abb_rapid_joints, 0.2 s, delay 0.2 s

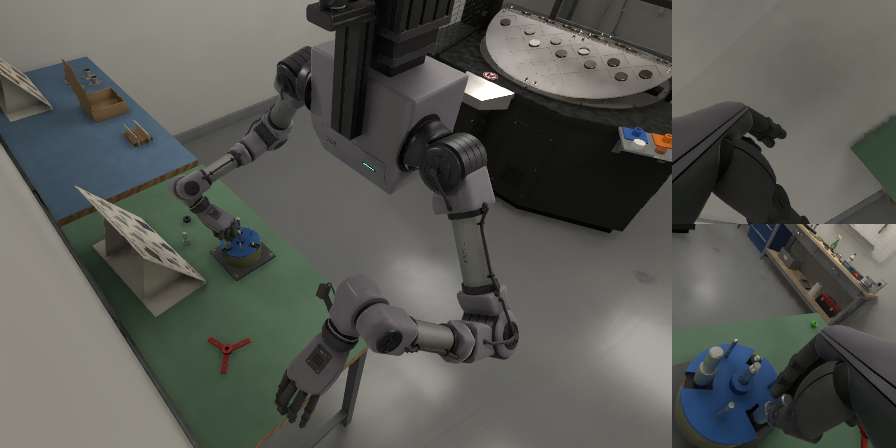R joints -12 34 97 68 -101 -115, 245 -377 137, -2 2 -100, -50 86 3, 7, tips 15 33 124, 21 54 124, 5 57 125, -11 40 62, -27 38 56. L joints 9 40 127 -145 92 -157, 441 270 410, 0 0 -100, -100 0 0, 96, tips 15 12 123, 26 -105 124, 5 -106 125, -16 -106 122, -40 -102 103. Torso joints 737. Base. Camera 650 517 1193, -50 -48 -72, -73 68 5
T_ROB_R: MoveAbsJ [-12.1,34.1,96.9,67.9,-101.0,-114.9], vmax, fine, tool0;
T_ROB_R: g_MoveTo 7.2;
T_ROB_R: Set_thumb [14.7,33.2,123.9];
T_ROB_R: Set_index [21.1,54.0,124.4];
T_ROB_R: Set_middle [5.0,56.7,124.9];
T_ROB_R: Set_ring [-11.4,40.3,61.7];
T_ROB_R: Set_little [-27.1,37.7,56.1];
T_ROB_L: MoveAbsJ [9.4,40.4,126.5,-144.8,91.7,-157.3], vmax, fine, tool0;
T_ROB_L: g_MoveTo 96.0;
T_ROB_L: Set_thumb [15.0,12.0,123.1];
T_ROB_L: Set_index [25.9,-105.4,124.4];
T_ROB_L: Set_middle [5.0,-106.2,125.3];
T_ROB_L: Set_ring [-16.1,-106.3,121.7];
T_ROB_L: Set_little [-39.7,-102.0,103.2];
Set_torso [736.9];
Set_base [0.0,0.0,0.0];

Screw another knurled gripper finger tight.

T_ROB_R: MoveAbsJ [-32.0,47.0,106.4,81.3,-52.5,-74.1], vmax, fine, tool0;
T_ROB_R: g_MoveTo 0.0;
T_ROB_R: Set_thumb [15.9,41.2,121.7];
T_ROB_R: Set_index [21.1,51.2,123.5];
T_ROB_R: Set_middle [5.0,51.4,122.9];
T_ROB_R: Set_ring [-11.4,41.3,58.2];
T_ROB_R: Set_little [-27.1,38.2,53.5];
T_ROB_L: MoveAbsJ [9.4,40.4,126.5,-144.9,91.7,-157.3], vmax, fine, tool0;
Set_base [-0.1,-0.1,0.0];
